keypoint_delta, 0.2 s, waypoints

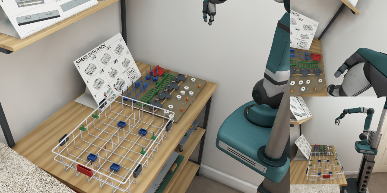R 286 508 1295, 0 100 0, -32 0 95, 12, tips 15 27 124, 16 64 125, 6 43 74. Base. Camera 998, 0 58 81, 100 0 0

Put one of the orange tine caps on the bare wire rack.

R511554502497500507503500493t501508499i501493498m500500499
